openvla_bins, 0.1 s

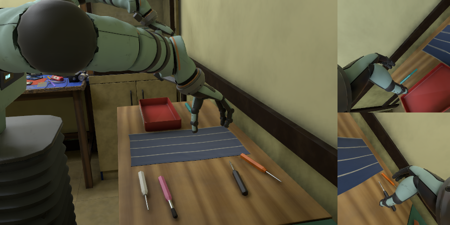R 99 30 725, 6 94 33, 92 -18 34, 66, tips 13 0 105, 18 78 106, 3 79 105. L -11 -214 1083, 3 95 32, -99 7 -14, 66, tips 13 0 105, 18 -78 106, 4 -79 105. Base. Camera 1191, -3 -95 -32

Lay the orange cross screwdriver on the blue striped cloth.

144 130 132 128 129 125 145 128 130 128 128 125 128 128 125 128 139 139 139 128 129 128 144 128 126 128 128 131 128 128 131 128 128 128 128
